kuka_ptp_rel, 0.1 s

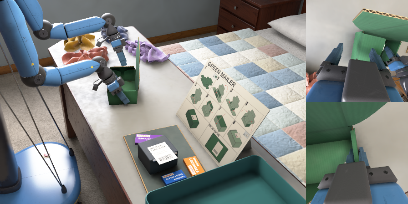R joints -26 1 83 -26 -64 44, 510 -104 26, 50 -19 -85, -21 -97 10, 17. L joints -2 11 87 20 -84 -7, 558 128 106, 24 -34 -91, -20 -93 30, 84. Torso joints 690. Base. Camera 190 -1535 1022, 25 78 -57, 95 -30 1

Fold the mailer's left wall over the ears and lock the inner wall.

R: GRIP(11.6)
L: PTP_REL {A1 -1.31, A2 -1.20, A3 0.42, A4 -1.09, A5 2.99, A6 0.85}
